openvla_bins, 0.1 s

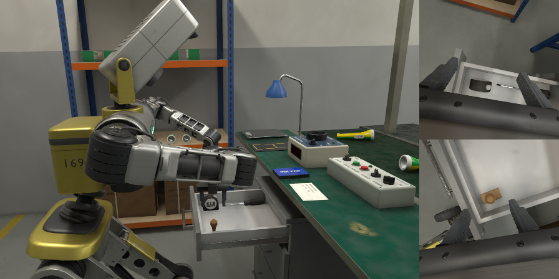R 13 234 1114, 3 87 49, 100 -3 -2, 66. L -3 129 1375, -5 65 76, 99 -5 11, 101. Camera 1150, -2 -97 -25

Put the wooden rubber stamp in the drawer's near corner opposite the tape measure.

128 120 125 128 128 128 154 128 128 128 128 128 128 235
